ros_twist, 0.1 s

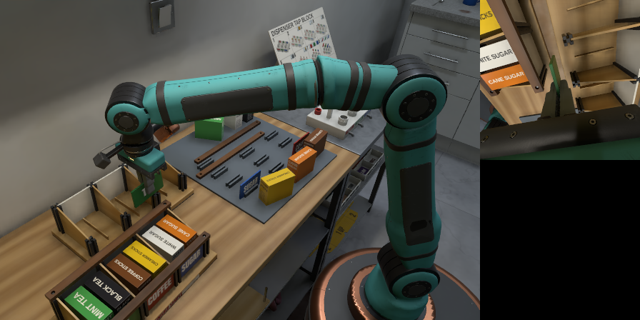R 608 469 145, 0 -9 -100, 100 5 0, 3. Camera 20 881 780, 48 -62 -62, -77 -64 5

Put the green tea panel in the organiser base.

twist: {linear: {x: 0.053, y: 0.226, z: 0.016}, angular: {x: -0.05, y: 0.03, z: 0.02}}
gripper: {position: 0.000}
